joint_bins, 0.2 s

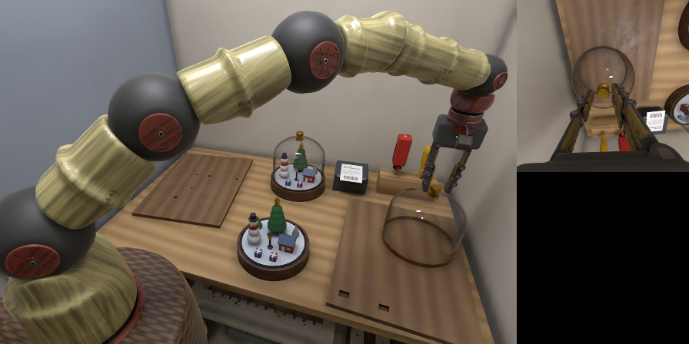R joints 53 53 11 42 3 70 -47, 545 -648 226, 7 -1 -100, 12 99 0, 39. Torso joints 285. Base. Camera -164 -379 668, 81 24 -54, 27 -96 -3

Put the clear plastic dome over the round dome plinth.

128 130 129 128 128 125 128 75 128 128 128 128
